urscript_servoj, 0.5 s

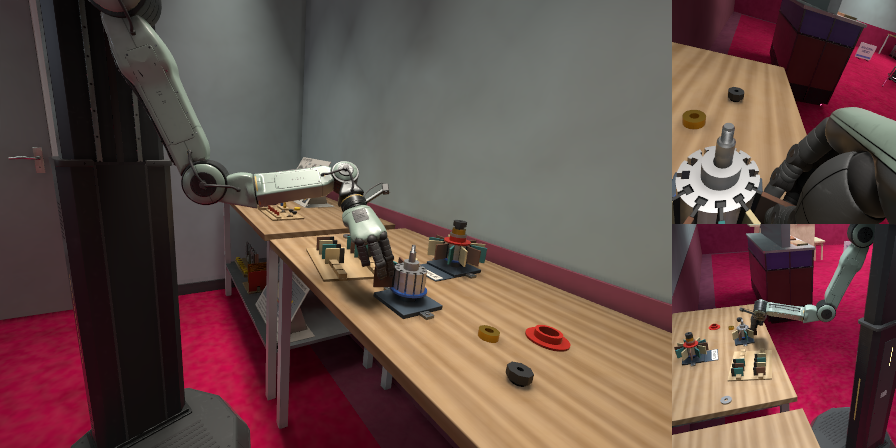R joints -55 16 84 -44 -88 101, 524 378 84, 28 19 -94, 73 -68 8, 0, tips 20 46 148, 31 65 150, 9 65 150, -13 52 68. Torso joints 768. Base. Camera 923 -235 372, -66 71 -24, 73 69 6
servoj([-0.9674, 0.2744, 1.4728, -0.7667, -1.5275, 1.7592])
rq_move(255)
set_thumb([0.020, 0.046, 0.148])
set_index([0.031, 0.065, 0.150])
set_middle([0.009, 0.065, 0.150])
set_ring([-0.013, 0.052, 0.068])
set_torso([0.768])
set_base([0.000, 0.000, 0.0000])

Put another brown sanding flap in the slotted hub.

servoj([-0.9557, 0.2571, 1.4984, -0.7510, -1.4962, 1.7091])
set_thumb([0.022, 0.056, 0.145])
set_index([0.029, 0.059, 0.148])
set_middle([0.008, 0.060, 0.148])
set_base([0.000, 0.000, 0.0001])
